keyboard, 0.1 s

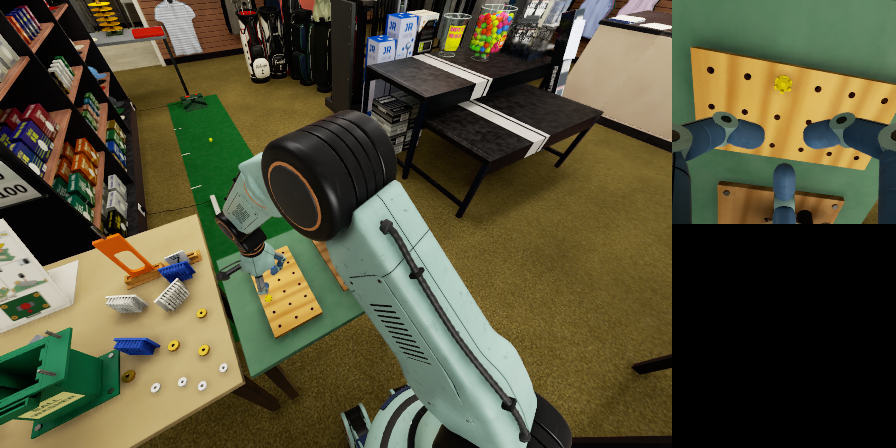R -200 648 354, 1 100 -1, -17 1 99, 34, tips 0 -25 133, 22 12 132, -21 13 133. Base. Camera 773, 0 76 66, 100 0 0

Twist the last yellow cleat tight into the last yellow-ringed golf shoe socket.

> a4 f18 s3 q5
